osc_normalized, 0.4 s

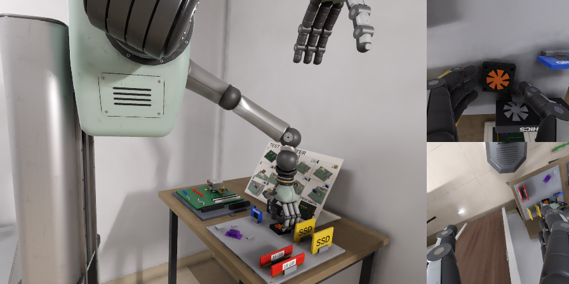R 385 -143 573, 0 0 -100, 0 100 0, 126, tips 0 -75 145, 23 74 147, 0 74 147, -23 74 147. L 537 244 39, 0 0 -100, -22 98 0, 64, tips 0 42 145, 23 -40 146, 0 -40 147, -23 -39 147. Base. Camera 91 -561 482, 21 96 -18, 98 -20 5

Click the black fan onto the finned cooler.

[0.000, 0.000, 0.000, 0.000, 0.000, 0.000, -1.00, 0.000, 0.000, 0.000, 0.000, 0.000, 0.000, 0.000, 0.000, 0.000, 0.000, 0.000, 0.000, -0.001, 0.002, -0.102, 0.000, 0.000, 0.000, 0.06, 0.000, -0.025, 0.000, 0.000, 0.021, -0.001, 0.000, 0.024, 0.000, 0.000, 0.019, 0.002, 0.000, 0.000, 0.000]
